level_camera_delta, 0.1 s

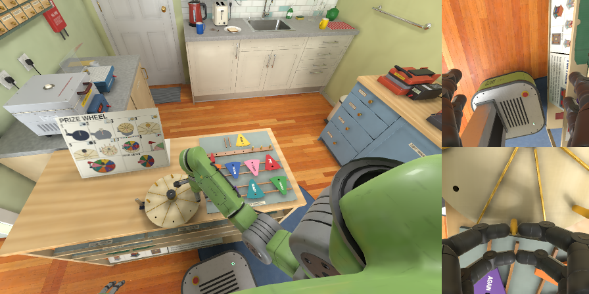R -79 712 310, 0 100 0, -37 0 93, 7, tips 18 -13 129, 18 11 130, -18 7 130, -18 -8 129. L -413 926 -84, 0 100 0, -4 0 100, 126, tips 18 74 147, 18 -74 147, -18 -74 147, -18 74 147. Base. Head -20 52. Camera 1611, 2 79 62, 100 -2 0

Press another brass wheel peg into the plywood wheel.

R500500500500500500511t500494501i500506500m500508500r500492501 L500500500 B500500500
